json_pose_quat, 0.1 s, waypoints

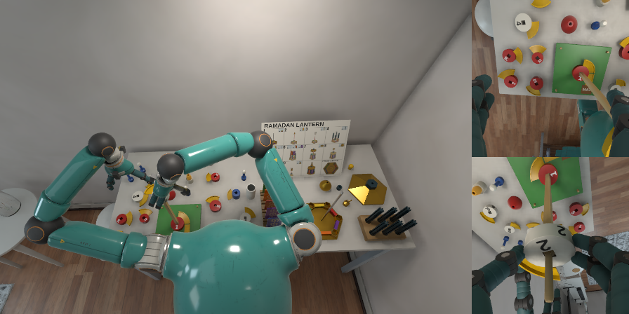R 257 235 337, 12 38 -92, -96 30 0, 50, tips 0 -36 145, 12 32 147, -12 31 147. L 320 354 318, 0 0 -100, 0 -100 0, 126, tips 0 75 145, 12 -74 147, -12 -74 147. Base. Camera -141 -16 1112, 57 -2 -82, -6 -100 -1
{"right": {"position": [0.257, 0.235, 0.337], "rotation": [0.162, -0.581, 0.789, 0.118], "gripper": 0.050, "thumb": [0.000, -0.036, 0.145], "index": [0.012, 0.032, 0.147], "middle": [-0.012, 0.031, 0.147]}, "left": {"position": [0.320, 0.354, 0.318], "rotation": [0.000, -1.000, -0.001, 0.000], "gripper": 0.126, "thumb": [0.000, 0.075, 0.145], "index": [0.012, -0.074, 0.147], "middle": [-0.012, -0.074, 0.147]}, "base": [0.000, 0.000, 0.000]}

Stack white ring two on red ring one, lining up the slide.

{"right": {"position": [0.257, 0.235, 0.284], "rotation": [0.180, -0.570, 0.792, 0.126], "gripper": 0.035, "thumb": [0.000, -0.014, 0.140], "index": [0.012, 0.014, 0.143], "middle": [-0.012, 0.013, 0.142]}, "base": [-0.001, 0.000, 0.000]}
